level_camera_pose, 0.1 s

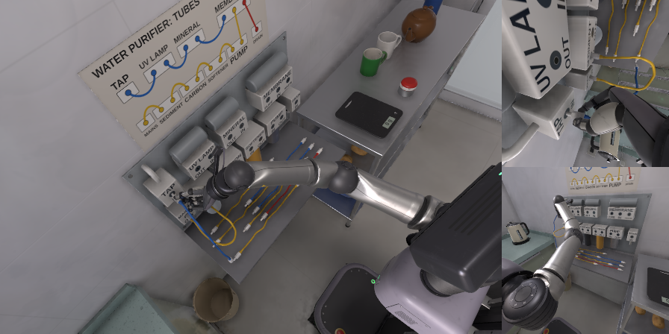R -290 649 311, -100 -4 -7, -3 100 -9, 2, tips 12 29 104, 14 51 106, 6 38 53, -8 36 47. Base. Camera 1786, -13 85 51, 99 15 0
R428662328400496493497600491002t500500500i500500500m500500500r500500500 B500500500

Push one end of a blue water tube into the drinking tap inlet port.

R427661328400494493495600493000t502513496i501485494
